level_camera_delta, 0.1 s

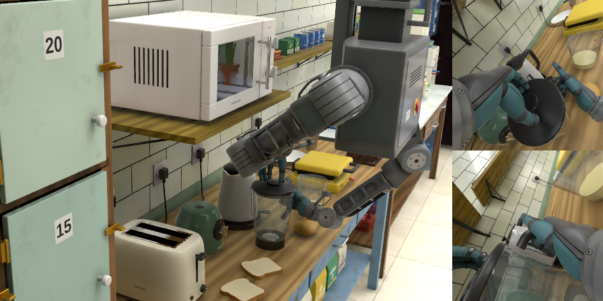R 198 805 2025, -98 -21 4, 2 13 99, 0, tips 64 96 80, 23 40 57, 5 43 52, -12 43 55. L 187 730 1950, 0 100 1, 45 1 -90, 64, tips 15 -6 124, 21 -86 126, 4 -85 125, -12 -86 122. Base. Camera 966, 1 31 95, 100 -3 0

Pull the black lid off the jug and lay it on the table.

R502505497498500500500t500500500i500503500m500504501r500502497 L501506498500500500494t501493500i500502500m500501500r500505500 B500500500
